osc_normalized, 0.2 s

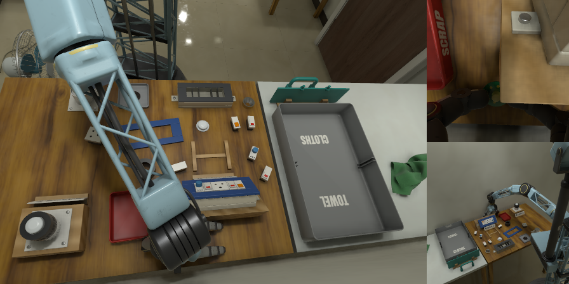R 851 407 7, -1 -1 -100, -27 96 -1, 24, tips 0 -25 158, 30 122 159, 0 23 160, -30 122 159. Camera 894 406 719, -46 6 -89, -18 97 16

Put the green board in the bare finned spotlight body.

[0.001, -0.004, -0.010, 0.000, 0.000, 0.000, 0.81, 0.000, 0.025, 0.000, 0.000, -0.007, 0.006, 0.000, -0.026, 0.000, 0.000, -0.007, 0.006]
